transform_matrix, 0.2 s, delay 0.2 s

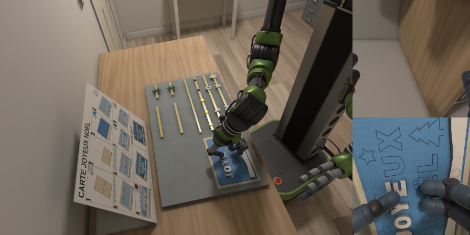R 552 123 26, -10 3 -99, -94 32 10, 24, tips 0 -21 130, 12 19 131, -12 20 130. L 492 371 143, 94 -5 -34, -34 1 -94, 126, tips 0 75 145, 12 -74 147, -12 -74 147. Base. Camera 869 469 776, -25 -61 -76, -88 47 -9
right matrix: -0.322 -0.942 -0.095 0.552 -0.947 0.320 0.031 0.123 0.001 0.100 -0.995 0.026; gripper: 0.024; thumb: 0.000 -0.021 0.130; index: 0.012 0.019 0.131; middle: -0.012 0.020 0.130
left matrix: -0.051 -0.343 0.938 0.492 -0.999 0.015 -0.049 0.371 0.003 -0.939 -0.343 0.143; gripper: 0.126; thumb: 0.000 0.075 0.145; index: 0.012 -0.074 0.147; middle: -0.012 -0.074 0.147
base: 0.000 0.000 0.000

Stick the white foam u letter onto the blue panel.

right matrix: -0.313 -0.950 -0.021 0.518 -0.950 0.313 0.008 0.058 -0.001 0.023 -1.000 0.048; gripper: 0.023; index: 0.012 0.020 0.131
left matrix: -0.051 -0.343 0.938 0.492 -0.999 0.015 -0.049 0.371 0.002 -0.939 -0.343 0.143
